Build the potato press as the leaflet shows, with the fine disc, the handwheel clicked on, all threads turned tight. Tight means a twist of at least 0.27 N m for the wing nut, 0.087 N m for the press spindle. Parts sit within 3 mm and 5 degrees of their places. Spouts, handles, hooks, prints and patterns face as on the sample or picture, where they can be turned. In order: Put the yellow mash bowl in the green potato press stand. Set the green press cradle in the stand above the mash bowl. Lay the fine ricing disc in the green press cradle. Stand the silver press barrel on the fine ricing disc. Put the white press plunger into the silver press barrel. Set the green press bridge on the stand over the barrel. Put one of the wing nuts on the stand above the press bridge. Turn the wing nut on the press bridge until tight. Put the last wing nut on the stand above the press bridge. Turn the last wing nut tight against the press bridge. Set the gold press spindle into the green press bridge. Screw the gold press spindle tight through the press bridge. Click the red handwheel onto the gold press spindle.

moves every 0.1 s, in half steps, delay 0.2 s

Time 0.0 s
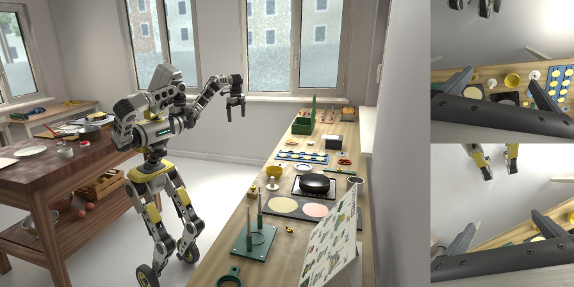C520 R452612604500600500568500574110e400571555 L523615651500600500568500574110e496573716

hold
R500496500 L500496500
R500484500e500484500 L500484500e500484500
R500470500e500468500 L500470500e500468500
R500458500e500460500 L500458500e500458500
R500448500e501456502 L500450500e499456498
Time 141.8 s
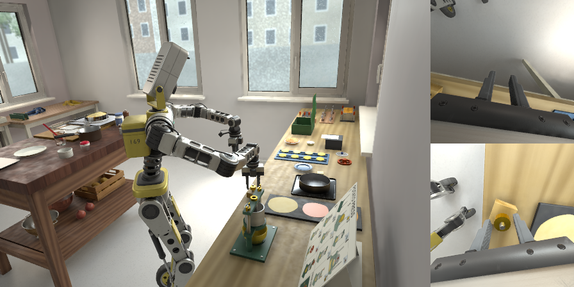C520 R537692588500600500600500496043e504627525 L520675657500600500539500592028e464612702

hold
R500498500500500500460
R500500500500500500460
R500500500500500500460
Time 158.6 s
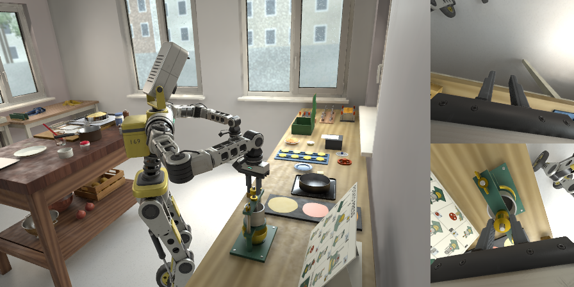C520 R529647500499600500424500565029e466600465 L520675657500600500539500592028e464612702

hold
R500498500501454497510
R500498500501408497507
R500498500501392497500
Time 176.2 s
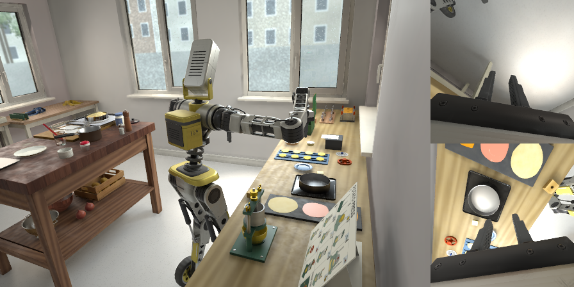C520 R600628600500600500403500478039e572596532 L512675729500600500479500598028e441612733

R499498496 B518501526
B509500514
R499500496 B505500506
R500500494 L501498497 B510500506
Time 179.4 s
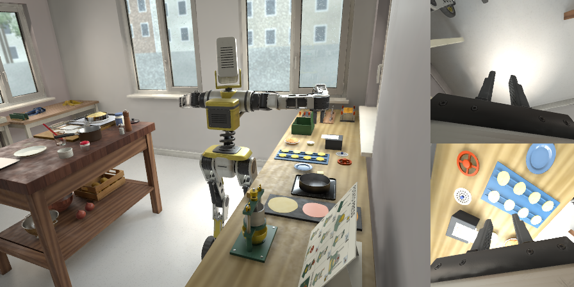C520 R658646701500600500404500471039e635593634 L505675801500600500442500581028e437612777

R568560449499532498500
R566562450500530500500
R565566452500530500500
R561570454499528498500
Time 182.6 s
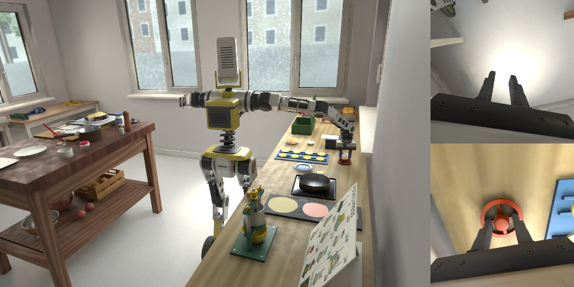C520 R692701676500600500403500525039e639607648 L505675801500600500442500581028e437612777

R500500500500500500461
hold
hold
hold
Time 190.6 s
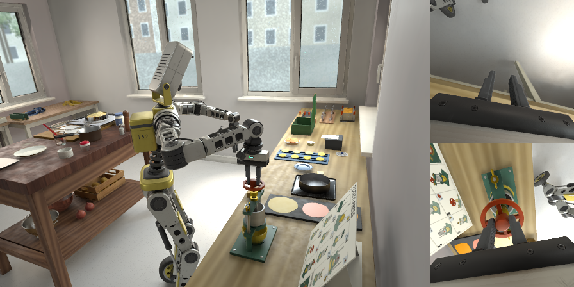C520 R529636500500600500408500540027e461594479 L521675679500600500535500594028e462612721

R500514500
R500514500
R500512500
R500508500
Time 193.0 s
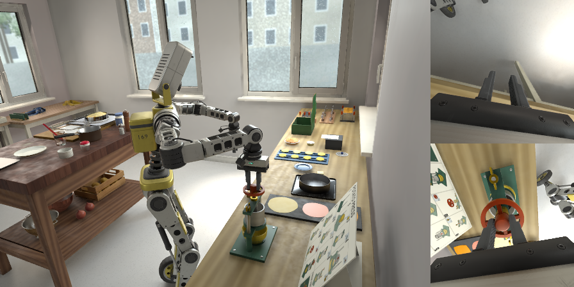C520 R529642500501600500408501540027e460594478 L520675679500600500535500594028e462612721

hold
hold
hold
R500496500501500502513
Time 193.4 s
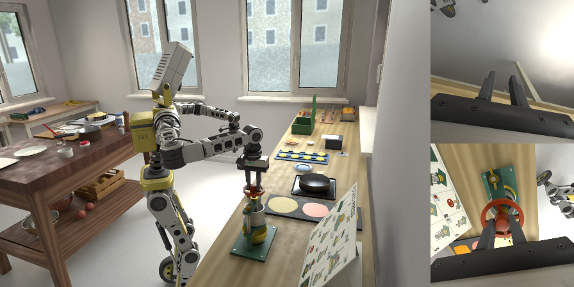C520 R529642500501600500408501540027e460594478 L521675679500600500535500594028e462612721

hold
hold
hold
hold
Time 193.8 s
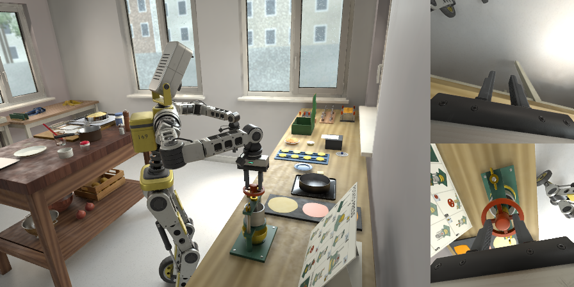C520 R529642500501600500409501540040e460594478 L521675679500600500535500594028e462612721

hold
R501486502
R501466504
R500446517
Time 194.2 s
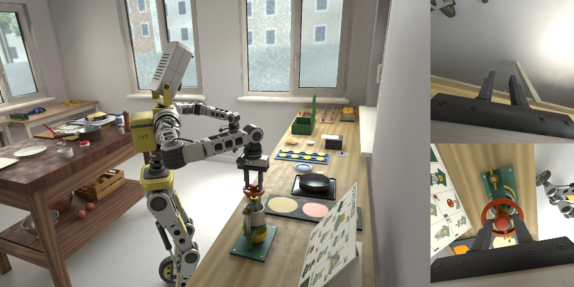C520 R529641500500600500408500540040e460594478 L521675679500600500535500594028e462612721

R500436537
R502446564
R504464585
R504480595
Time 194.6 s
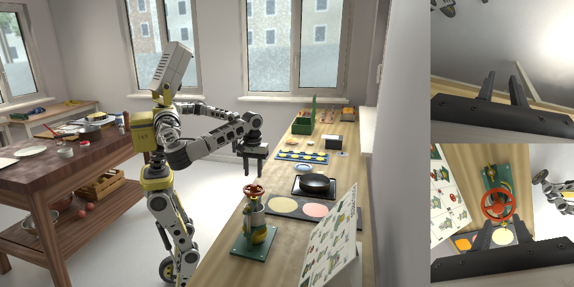C520 R529629506500600500409500540040e464595479 L521675679500600500535500594028e462612721

R504490600e563514528
R504496602e562504531
R504498600e558496533
R502498596e555486534
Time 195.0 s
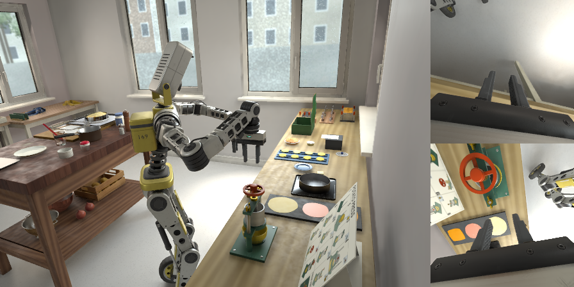C520 R530625527500600500409500540040e477599484 L521675679500600500535500594028e462612721

R503500587e548474533 Le500498500
R501500560e529470523 Le500502500
R500500532e511470511
R501500523502498499500e503454507
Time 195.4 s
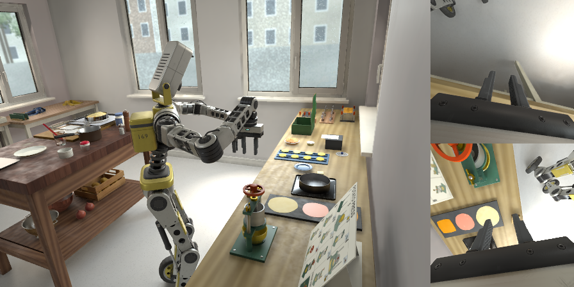C520 R531625547500600499408500540040e489595492 L521675679500600500535500594028e462612721

R501500523e496434506
R500498515e491436506
R500500504500502500500e492464501
hold
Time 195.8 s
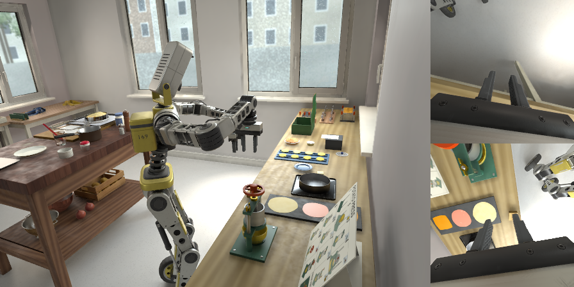C520 R531625553501600500408501540040e490585494 L521675679500600500535500594028e462612721

hold
hold
hold
hold
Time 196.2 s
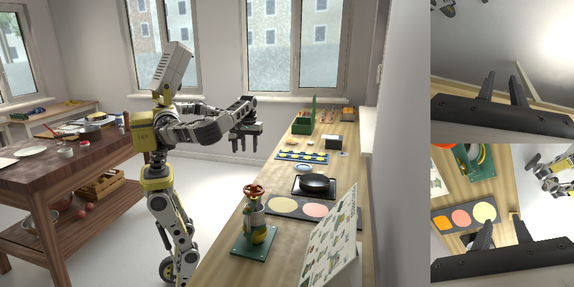C520 R531625553500600500409500540040e490580494 L521675679500600500535500594028e462612721

hold
hold
hold
hold
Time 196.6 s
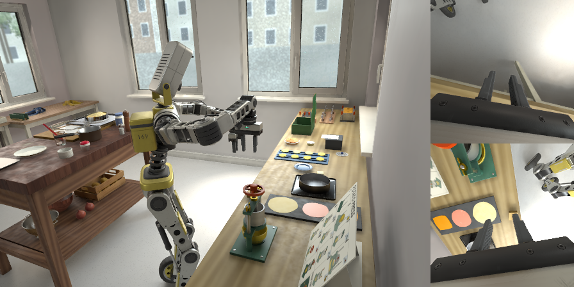C520 R531625553500600500408500540040e489580494 L521675679500600500535500594028e462612721

hold
hold
hold
hold
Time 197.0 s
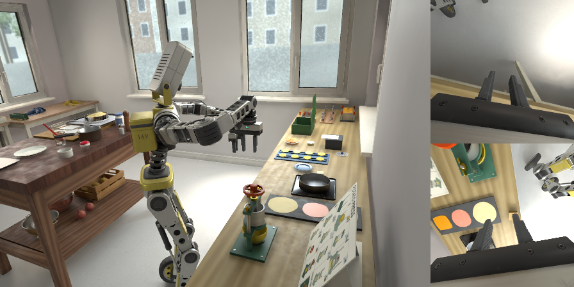C520 R531625553500600500408500540040e489580494 L521675679500600500535500594028e462612721

hold
hold
hold
hold
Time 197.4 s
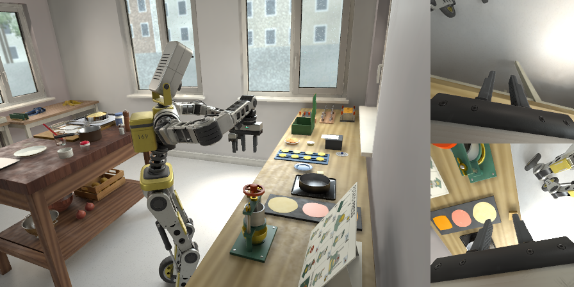C520 R531625553500600500408500540040e489580494 L521675679500600500535500594028e462612721

done
